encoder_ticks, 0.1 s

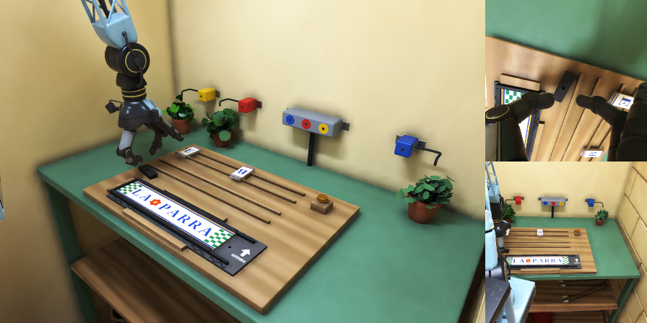R joints -28 30 -5 133 13 13 -19, 502 196 891, 7 4 -100, 86 50 8, 35, tips 0 -32 156, 30 125 157, 0 27 160, -30 123 159. Torso joints 541. Camera 231 -704 1330, 49 75 -45, 84 -55 1
1727,2385,1989,3563,2201,2200,1831,35,0,-32,156,30,125,157,0,27,160,-30,123,159,541

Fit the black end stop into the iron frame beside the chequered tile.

1669,2402,1935,3570,2284,2171,1974,27,0,-27,158,30,124,157,0,23,160,-30,125,157,541
